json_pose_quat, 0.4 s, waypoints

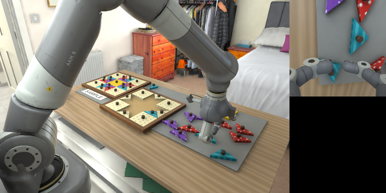R 571 -246 70, 16 1 -99, 99 1 16, 16, tips 0 -21 157, 30 125 157, 0 19 160, -30 125 157. Base. Camera -46 -461 533, 67 59 -44, 66 -75 -1
{"arm": {"position": [0.571, -0.246, 0.070], "rotation": [0.054, 0.701, 0.708, 0.058], "gripper": 0.016, "thumb": [0.000, -0.021, 0.157], "index": [0.030, 0.125, 0.157], "middle": [0.000, 0.019, 0.160], "ring": [-0.030, 0.125, 0.157]}, "base": [0.000, 0.000, 0.000]}

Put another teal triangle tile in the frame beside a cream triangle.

{"arm": {"position": [0.565, -0.298, 0.059], "rotation": [0.059, 0.731, 0.677, 0.055], "thumb": [0.000, -0.020, 0.158], "index": [0.030, 0.126, 0.156], "ring": [-0.030, 0.126, 0.156]}, "base": [0.000, 0.000, 0.001]}
